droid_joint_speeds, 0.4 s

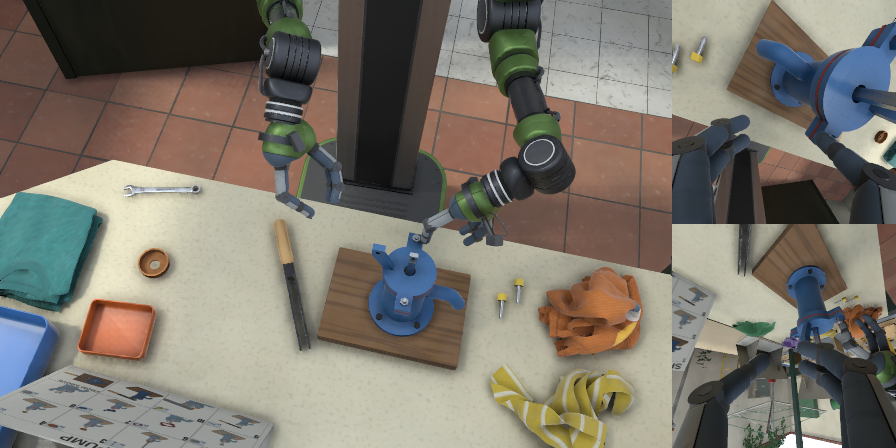R joints -20 -11 125 -21 -60 -100, 516 -52 326, 48 53 -71, -74 67 -1, 30, tips 0 -24 146, 12 23 147, -12 23 146. L joints 13 -5 104 57 -85 104, 478 176 204, 13 -28 -95, 39 -87 31, 70, tips 0 42 144, 12 -45 147, -12 -45 147. Torso joints 831. Camera 1038 63 1277, -45 -8 -89, -18 98 1

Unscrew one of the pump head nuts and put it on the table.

[0.00, 0.00, 0.00, 0.00, 0.00, 0.00, 0.76, 0.000, 0.000, 0.000, 0.000, 0.000, 0.000, 0.000, 0.000, 0.000, -0.02, -0.06, 0.06, 0.00, 0.02, 0.01, 0.41, 0.000, 0.007, 0.002, 0.000, 0.000, 0.000, 0.000, 0.000, 0.000, 0.000]
